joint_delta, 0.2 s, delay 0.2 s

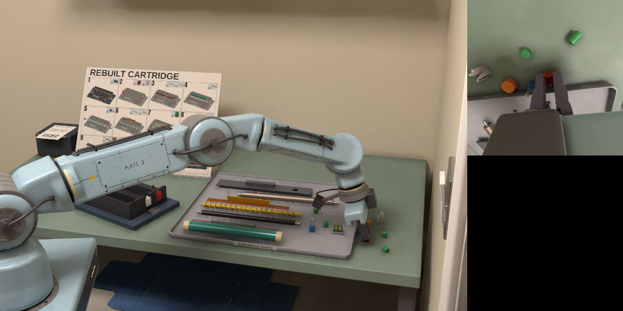R joints -25 76 -13 36 -15 64 21, 786 243 802, 30 -9 -95, -28 -96 0, 12. Torso joints 491. Base. Camera 447 -1078 1529, 3 93 -37, 100 -4 -2

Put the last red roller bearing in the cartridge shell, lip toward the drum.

R491458500546499496497496 B500500500
